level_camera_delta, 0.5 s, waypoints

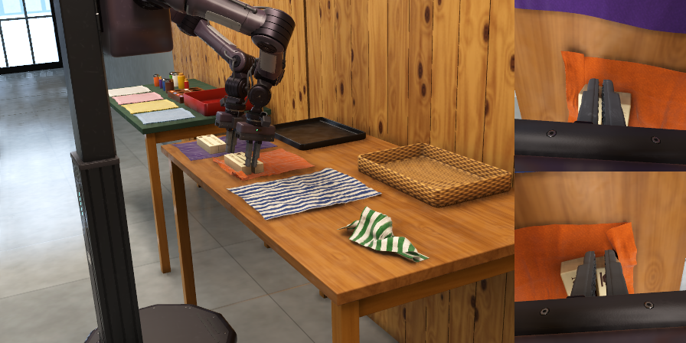R -53 546 1806, -19 98 -8, -91 -21 -37, 10. L -125 546 1978, -19 98 -8, 91 21 37, 4. Base. Camera 588, -2 30 95, 100 6 0

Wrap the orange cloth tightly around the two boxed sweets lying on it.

R521500509508500482501 L520500509508500482506 B500500500
